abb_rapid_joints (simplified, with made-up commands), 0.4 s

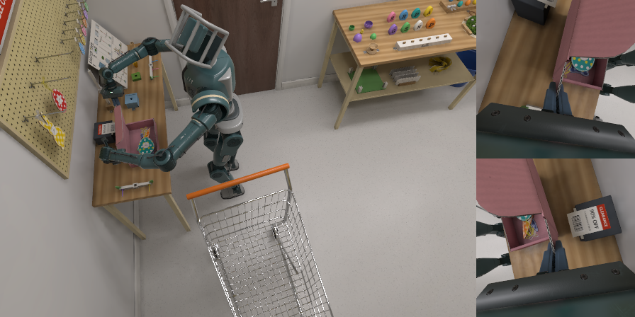R joints 74 29 -75 66 96 -75 -55, 583 -116 984, 1 45 -90, 100 -5 -1, 2. L joints 80 43 -89 69 110 -71 -65, 568 221 981, 2 -45 -89, -100 -8 2, 2. Torso joints 472. Base. Camera 39 1155 2412, -5 -49 -87, -98 18 -4
T_ROB_R: MoveAbsJ [73.7,29.0,-74.5,65.5,95.8,-75.2,-55.0], v10, fine, tool0;
T_ROB_R: g_MoveTo 2.2;
T_ROB_L: MoveAbsJ [80.5,43.3,-88.6,69.1,109.8,-70.8,-64.8], v10, fine, tool0;
T_ROB_L: g_MoveTo 2.2;
Set_torso [471.8];
Set_base [0.0,0.0,0.0];

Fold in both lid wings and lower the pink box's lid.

T_ROB_R: MoveAbsJ [71.3,40.1,-78.5,93.6,75.5,-60.7,-8.0], v300, fine, tool0;
T_ROB_R: g_MoveTo 0.0;
T_ROB_L: MoveAbsJ [84.5,55.4,-97.4,96.7,90.5,-50.3,-18.7], v300, fine, tool0;
T_ROB_L: g_MoveTo 0.0;
Set_torso [469.4];
